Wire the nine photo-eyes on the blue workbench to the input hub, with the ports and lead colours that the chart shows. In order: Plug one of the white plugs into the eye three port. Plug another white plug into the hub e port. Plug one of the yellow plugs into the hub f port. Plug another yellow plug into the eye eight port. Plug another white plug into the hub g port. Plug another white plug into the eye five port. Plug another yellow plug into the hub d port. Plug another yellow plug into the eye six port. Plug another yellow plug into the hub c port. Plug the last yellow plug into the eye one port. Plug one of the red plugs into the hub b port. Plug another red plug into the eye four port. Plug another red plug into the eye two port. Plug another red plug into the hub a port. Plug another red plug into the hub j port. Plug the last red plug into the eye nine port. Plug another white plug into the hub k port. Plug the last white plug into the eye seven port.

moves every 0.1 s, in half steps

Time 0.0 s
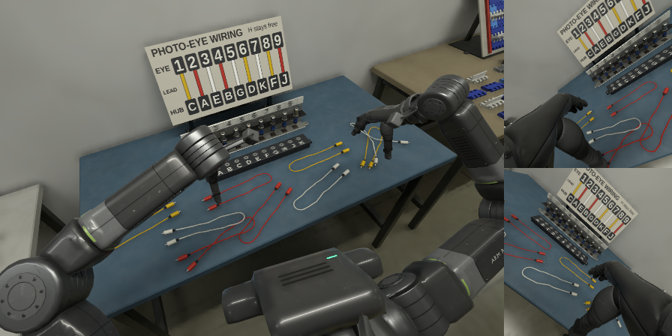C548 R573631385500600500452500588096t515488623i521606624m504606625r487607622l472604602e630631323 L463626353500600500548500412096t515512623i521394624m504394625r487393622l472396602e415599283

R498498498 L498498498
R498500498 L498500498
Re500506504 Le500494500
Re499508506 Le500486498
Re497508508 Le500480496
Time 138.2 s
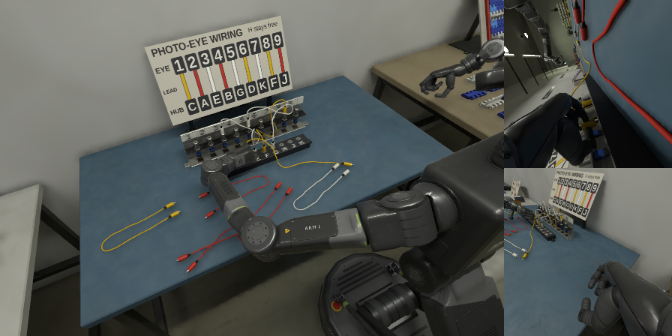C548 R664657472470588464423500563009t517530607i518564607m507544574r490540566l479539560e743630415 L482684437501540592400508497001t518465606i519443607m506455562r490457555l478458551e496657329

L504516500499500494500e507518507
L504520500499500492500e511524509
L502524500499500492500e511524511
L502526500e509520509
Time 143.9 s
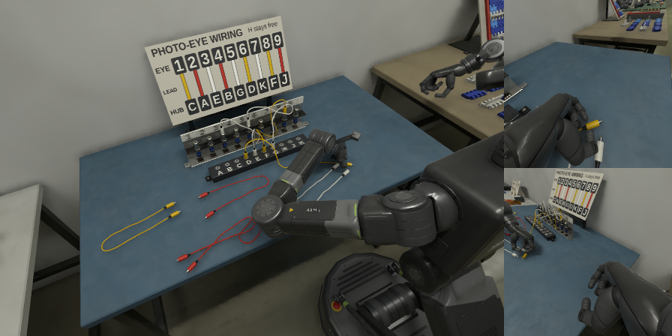C548 R665657472470588463423500563009t517530607i518564607m507544574r490540566l479539560e743630414 L579693424542588477471489405009t517470607i518436607m506457574r490460566l479461559e503664350

L510524499492500503500
L502520498
L498514498
L498506498500500500500
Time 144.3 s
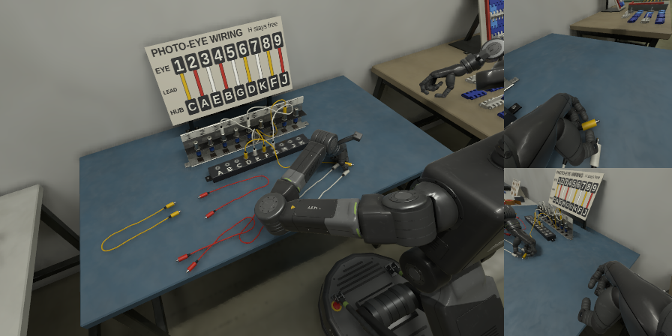C548 R665657472470588463423500563009t517530607i518564607m507544574r490540566l479539560e743630415 L580698424541587474471485405009t517470607i518436607m506457574r490460566l479461559e504665352

hold
L500500498t500499500
Li500500501
hold
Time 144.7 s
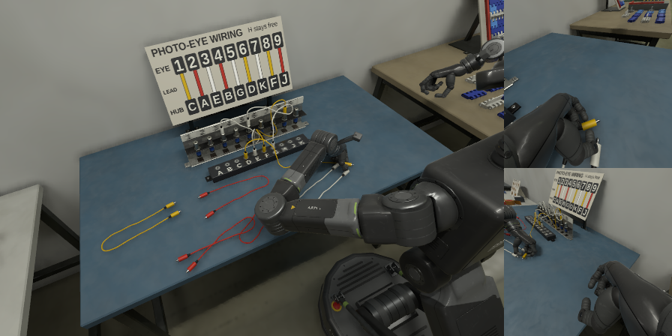C548 R665657472470588463423500563009t517530607i518564607m507544574r490540566l479539560e743630414 L580698424541587474471485405008t517470607i518437607m506457574r490460566l479461559e504665352

Lt500495500i500504501
Li500505501
Li500505500
Lt500498500i501505500
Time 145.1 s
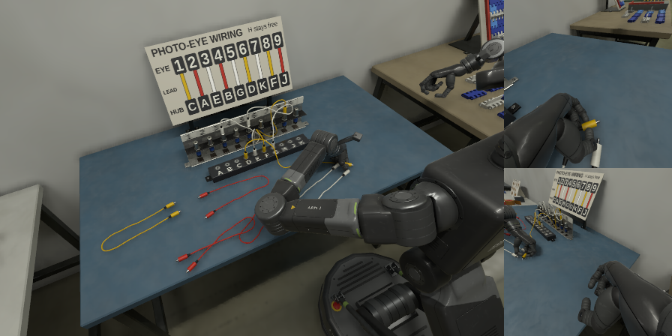C548 R665657472470588463423500563009t517530607i518564607m507544574r490540566l479539560e743630414 L580698424541587474471485405003t517466607i518441608m507457574r490460566l479461559e504665352

Lt500495496i501506496m500500499r500500499
Lt502488492i503513492m500500497r500500497l500499498
Lt502484490i503515490l501500497
Lt502489494i502511494m500500497r500500497l501499497
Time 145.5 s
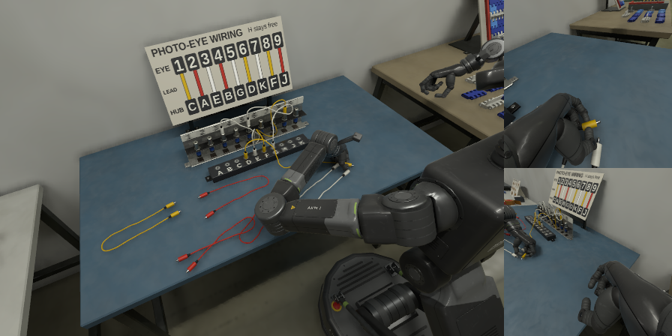C548 R665657472470588463423500563009t517530607i518564607m507544574r490540566l479539560e743630414 L580698424541587474471485405001t518466606i520442607m507457572r490460564l479461558e504666352

Lt500491496i500509496m500500497r500500497l501499497
Lm500500497
Li500509495m500500497r500500497l500500498
Lt501492496m500500497l500500498
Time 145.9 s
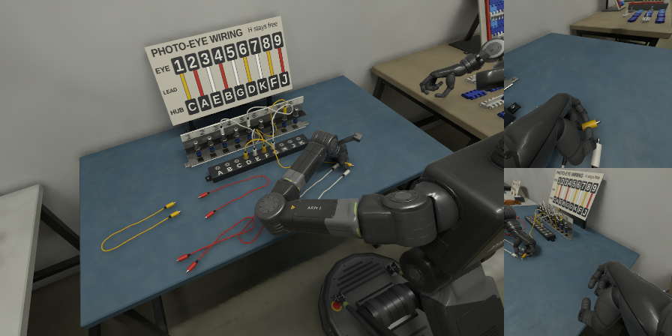C548 R665657472470588463423500563009t517530607i518564607m507544574r490540566l479539560e743630414 L580698424541587474471485405001t517465606i519442608m507457568r490459561l479460555e505666352

L498498498m500500497r500499497l500500498
L498496498
L500490500m500500497r500499498l500499498
L500482502
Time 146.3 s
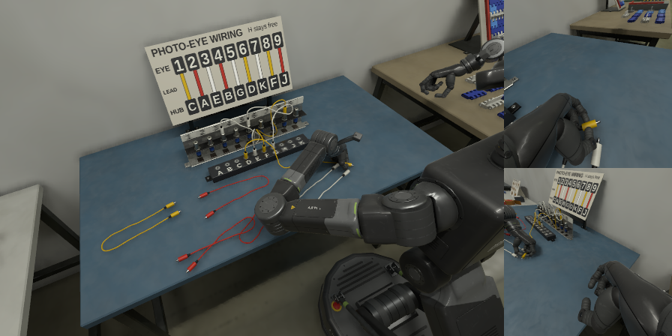C548 R665657472470588463423500563009t517530607i518564607m507544574r490540566l479539560e743630414 L580698424541587474471485405001t518465606i519442608m507457565r490459558l479460552e504665352

L501470506
L503458510m500498499r499499499l500499499
L503452512
L503456508
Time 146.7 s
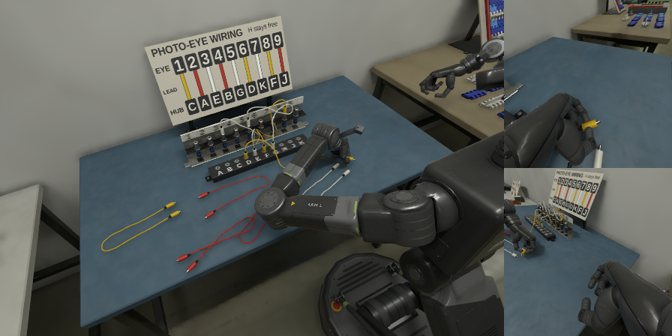C548 R665657472470588463423500563009t517530607i518564607m507544574r490540566l479539560e743630414 L581691426541587474471485405002t518465606i519442608m507455563r490458556l478458551e505663356

L501470506
hold
L500494500
hold
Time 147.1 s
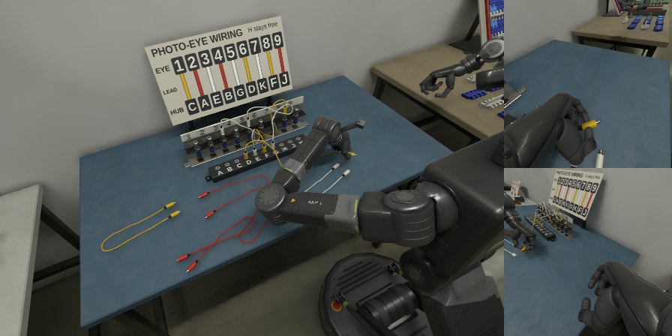C548 R665657472470588463423500563009t517530607i518564607m507544574r490540566l479539560e743630414 L581687427541587474471485405002t518465606i519442608m507455563r490458556l478458551e505661358

L498498498
L496498498
L486492502505504507500
L471482509513508514500
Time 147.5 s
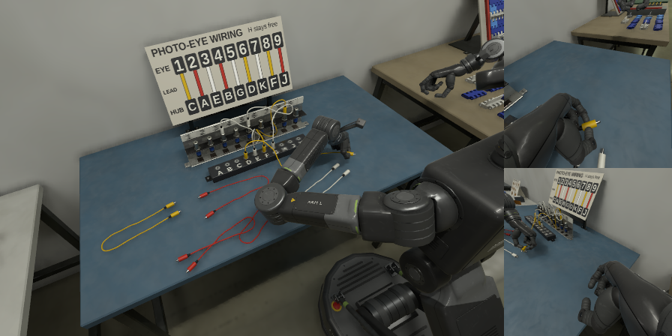C548 R665657472470588463423500563009t517530607i518564607m507544574r490540566l479539560e743630414 L579686428538589475470486406002t518465606i519442608m507455563r490458556l478458551e505661358

L446470518523512525500
L423460525532516534500e477456489
L406452531539522543500
L402450533541524545500
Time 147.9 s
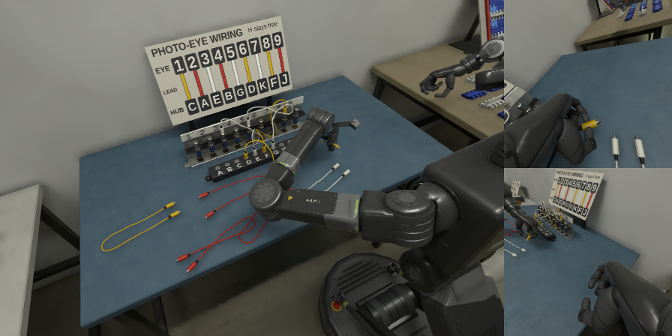C548 R664657472470588463423500563009t517530607i518564607m507544574r490540566l479539560e743630415 L563679434514599493460499408002t518465606i519442608m507455563r490458556l478458551e501654356

L400452533541524545500
L400452533541522545500
L397452535543522545500
L402454533543522545500
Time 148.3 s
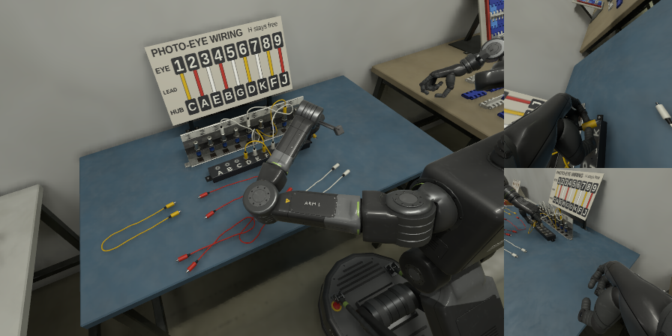C548 R665657472470588463423500563009t517530607i518564607m507544574r490540566l479539560e743630415 L545671441488598518447509416002t518465606i519442608m507455563r490458556l478458551e497648350

L400456533543524545500t502491496i501510494r500499500
L400456531541524545500
L396456532543524547500
L398458533543522545500i502509495
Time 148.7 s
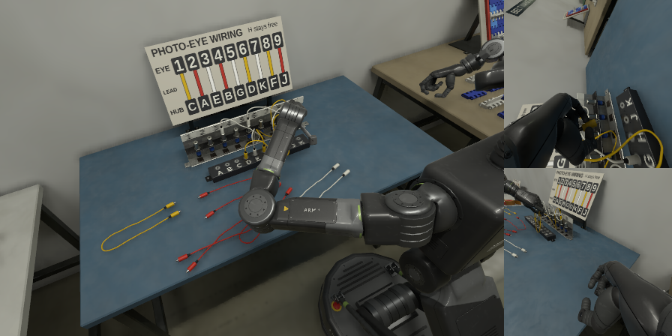C548 R665657472470588463423500563009t517530607i518564607m507544574r490540566l479539560e743630415 L522660451464577552428512431002t519465606i518443608m507455563r490457556l478458551e494646342

L399466535541522543500i502510494
L405474539538520541500t501492496i502509495e496498479
L420494549532518536500t501490495i502511494e502506500
L433514557527514531500t501491495i502510494e506514517
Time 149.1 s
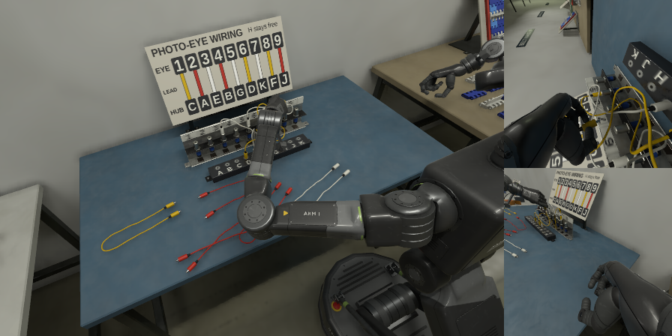C548 R664657472470588464423500563009t517530607i518564607m507544574r490540566l479539560e743630414 L504656461456552573417508444002t519465606i518443608m507455563r490457556l478458551e494646338

L453532555520510520500t501489495i503512493
L464532546513506514500t501487493i503513491
L478524530r500500499
L488514515t500490495i498510495m500500499
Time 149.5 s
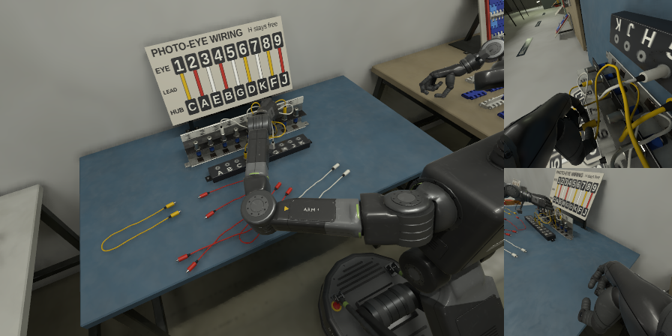C548 R664657473470588463423500563009t517530607i518564607m507544574r490540566l479539560e743630415 L498661469455543578415505448002t518465606i519443608m507455563r490457556l478458551e496650344

L498506504502500502500i501510495
hold
Lm500500501
hold
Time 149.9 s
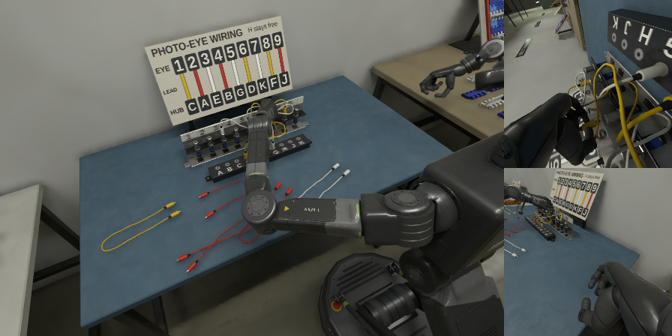C548 R664657472470588463423500563009t517530607i518564607m507544574r490540566l479539560e743630415 L498662470454542579415505448002t518465606i519443608m507455562r490457555l478458550e496650344

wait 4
L500496496
hold
hold
L500498498
hold
L500502500502500502500
L498508500503500510500
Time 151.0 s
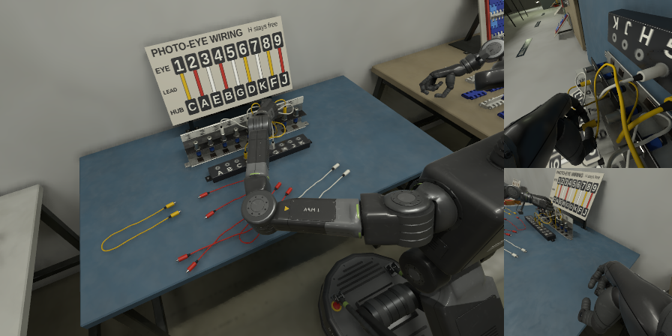C548 R664657472470588463423500563009t517530607i518564607m507544574r490540566l479539560e743630415 L498662470454541579415505448002t518465606i519443608m507455563r490457555l478458550e496651344

L498514500503500512500
L500514498
L500510498502500500500
L498510498502500496500
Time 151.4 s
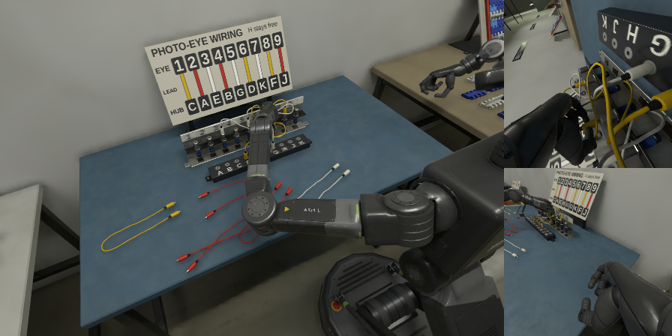C548 R664657472470588463423500563009t517530607i518564607m507544574r490540566l479539560e743630415 L498665470452538579415501448002t518465606i519443608m507455563r490457555l478458550e496652344

L498510498505500494500
L498510498503500494500
L496510498502500496500t501488494i502512493
Lt502486493i503514492
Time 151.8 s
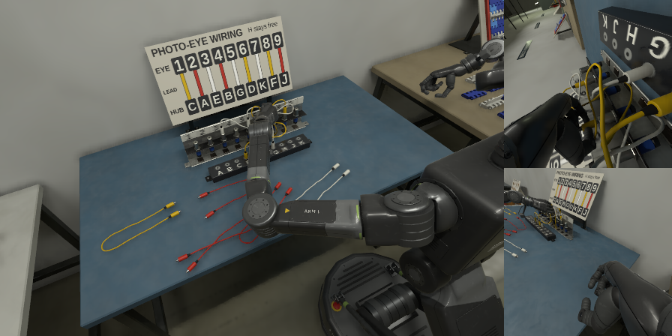C548 R665657472470588463423500563009t517530607i518564607m507544574r490540566l479539560e743630415 L497666470453537580415505448002t517465606i519442608m507455563r490457555l478458550e496653343

Lt502484491i503516490
Lt503482490i504518489
Lt503481488i504519487
L498508500t503480488i504520486
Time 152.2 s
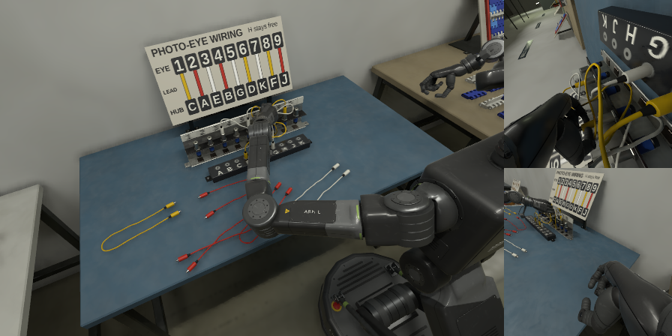C548 R665657472470588463423500563009t517530607i518564607m507544574r490540566l479539560e743630415 L497666470453537580415505448001t517465606i518442609m507455563r490457555l478458550e497653343

L498512500500500496500
L498516498501500494500
L498522498503500494500
L498524500503500494500
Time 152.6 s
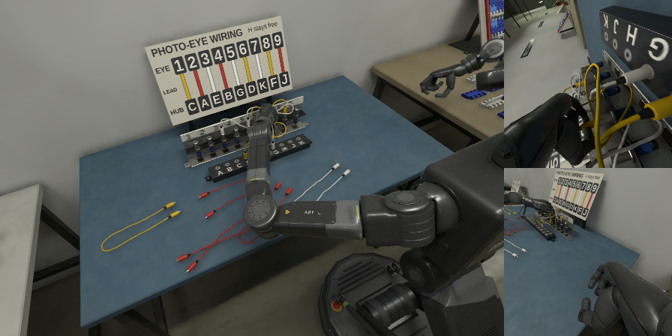C548 R665657472470588464423500563009t517530607i518564607m507544574r490540566l479539560e743630415 L497667470454537581415509448001t516465606i519442609m507455563r490457555l478458550e497654343

L498526500
L498526500
L498526500
hold
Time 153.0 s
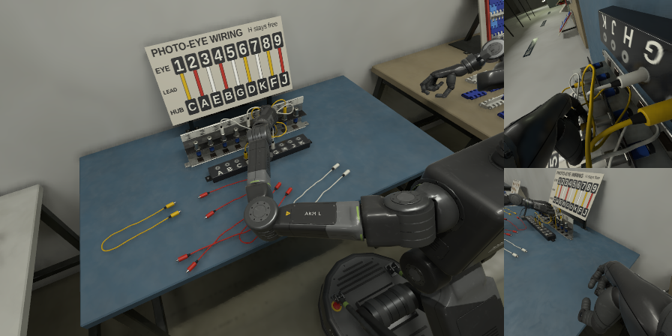C548 R665657472470588464423500563009t517530607i518564607m507544574r490540566l479539560e743630415 L497668470455536581415511448001t515464606i519442609m507455563r490457555l478458550e497655343

hold
hold
L502504500491502509500t505482489i504519487m500501501r500500501l500500501
L502492498486502517500t504491495i502509493m500501505r500502503
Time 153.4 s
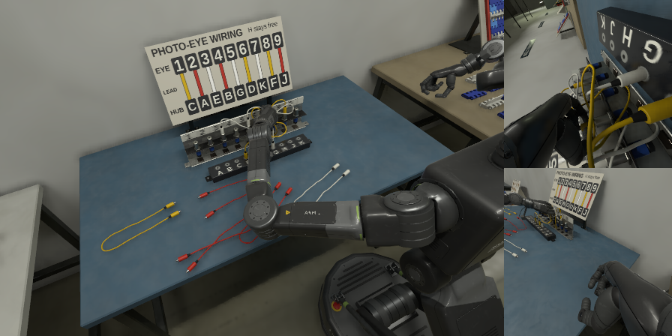C548 R665657472470588463423500563009t517530607i518564607m507544574r490540566l479539560e743630415 L497668470454537580415506448001t516465606i518442608m507455563r490457556l478458551e497655343

L502490498490500515500t503501500i500498498m500500507r500502506l501502504
Lt501506502i499493500m500501509r500502509l501502505
Lt500507502m500501507
L502494496t500506502i499494501l500501503
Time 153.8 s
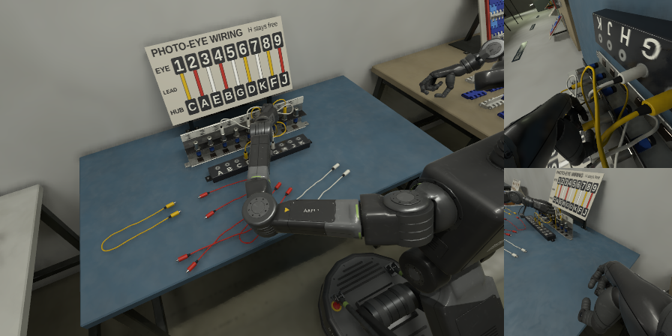C548 R664657472470588463423500563009t517530607i518564607m507544574r490540566l479539560e743630415 L498667470452538579415501448009t518471608i518436608m507457573r490460565l479460556e496653344

L505494491t500501499i500498500r500500502
L510490479l500500502
L523480458496498496500i500501500e488482464
L537466438493496491500l501500502
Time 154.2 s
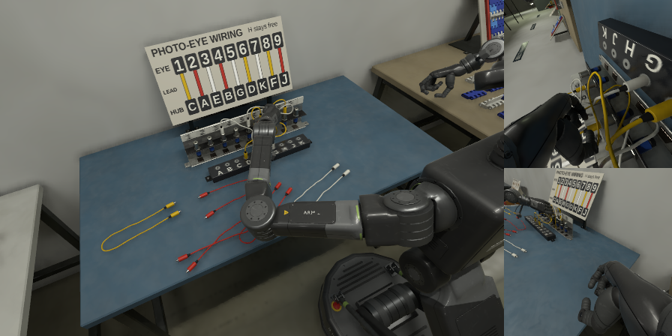C548 R664657473470588463423500563009t517530607i518564607m507544574r490540566l479539560e743630415 L501665465452539578415501447010t518471606i518435608m507457574r490460566l478461558e495651340

L550450419488494483500
L555442410483490474500
L546448415476486465500l500500501
L537464426471482458500
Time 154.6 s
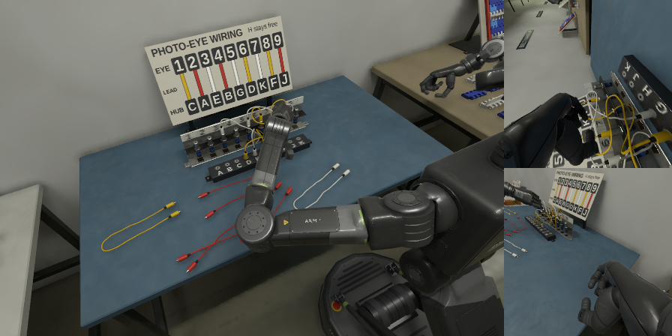C548 R665657472470588463423500563009t517530607i518564607m507544574r490540566l479539560e743630415 L510656448455557569420509440009t518471606i518436608m507457574r490460566l479461559e493645330

L525480436467480452500
L519490444464478448500
L514496447464478446500
L512496447464478446500
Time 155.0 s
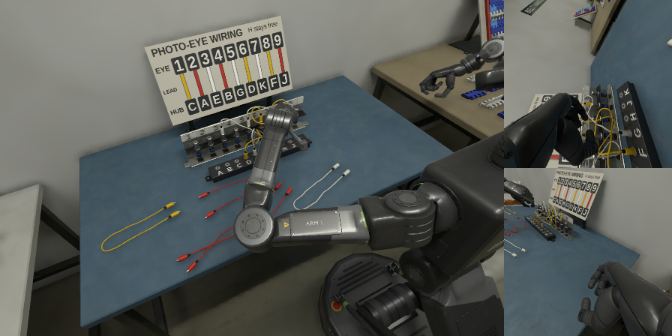C548 R664657472470588463423500563009t517530607i518564607m507544574r490540566l479539560e743630415 L515655436472584546436519426009t518470606i518436608m507457574r490460566l479461560e492641327

L512498447464478448500
L512498449462478447500
L512500449462478447500
L510500449464478450500
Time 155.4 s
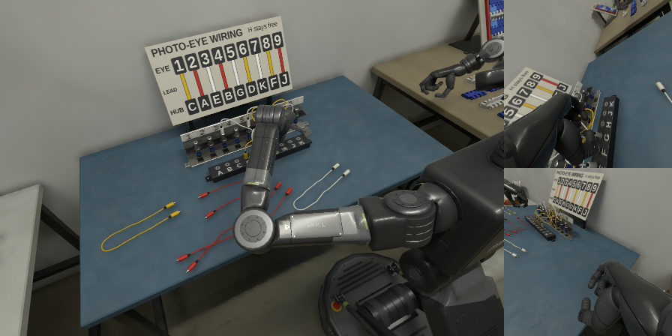C548 R664657472470588463423500563009t517530607i518564607m507544574r490540566l479539560e743630415 L518656425500598520455517413009t518470606i518436608m507457574r490460566l479461560e491640325

L510502447464478450500
L510502447464478448500
L510504449466478450500e501492472
L509504453469480454500e501490470
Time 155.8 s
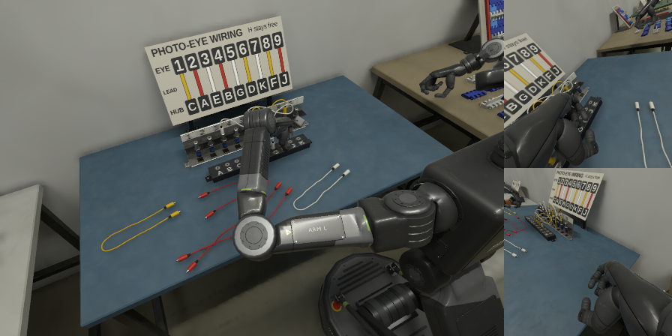C548 R664657472470588463423500563009t517530607i518564607m507544574r490540566l479539560e743630414 L522656414532595498473507404009t518470606i518436608m507457574r490460566l479461560e491639320

L506504462474484465500
L505504474483490476500
L504500486491494487500
hold
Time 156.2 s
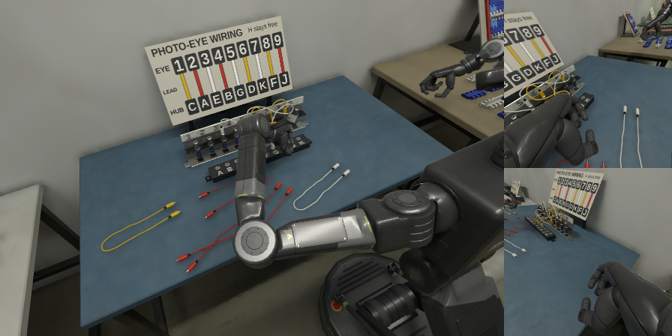C548 R664657472470588463423500563009t517530607i518564607m507544574r490540566l479539560e743630414 L523657409546588491481500402009t518470606i518436608m507457574r490460566l479461560e492638316

hold
hold
hold
hold
L498500500
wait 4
L500498500 B500504500
